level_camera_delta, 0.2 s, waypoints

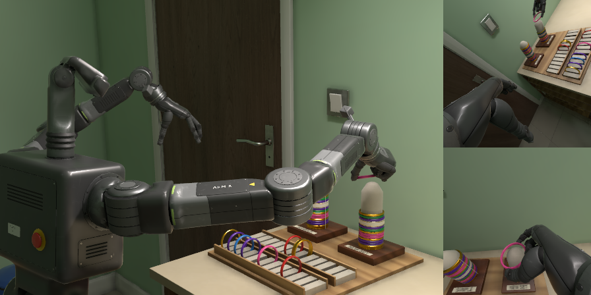R 377 451 1596, -18 78 60, 96 -1 29, 43, tips 15 7 124, 15 84 125, 6 45 63, -10 42 56, -22 42 51. L -144 397 1867, 0 100 0, -99 0 -11, 96, tips 15 12 123, 21 -106 124, 4 -106 125, -13 -107 122, -28 -104 102. Base. Camera 691, -1 22 98, 100 3 0

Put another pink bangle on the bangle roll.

R515503507506502503485t500512499i501488499m500500501r500500500l500500500 L500500500500500500500 B500500500
